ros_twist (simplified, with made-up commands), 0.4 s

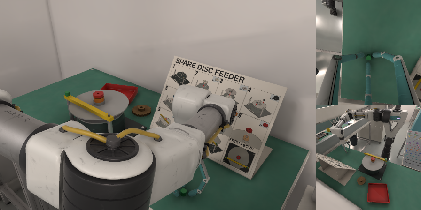R 408 -496 20, 0 0 -100, 94 -34 0, 31, tips 0 -22 200, 19 11 200, -19 11 199. Base. Camera -64 -774 627, 67 54 -51, 62 -78 0

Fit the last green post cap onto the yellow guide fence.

twist: {linear: {x: -0.001, y: 0.001, z: -0.010}, angular: {x: 0.00, y: 0.00, z: 0.00}}
gripper: {position: 0.012}
thumb: {thumb_x: 0.000, thumb_y: 0.022, thumb_z: -0.002}
index: {index_x: -0.017, index_y: -0.010, index_z: -0.002}
middle: {middle_x: 0.017, middle_y: -0.010, middle_z: -0.002}
cmd_vel: {linear: {x: 0.000, y: 0.000}, angular: {z: 0.000}}
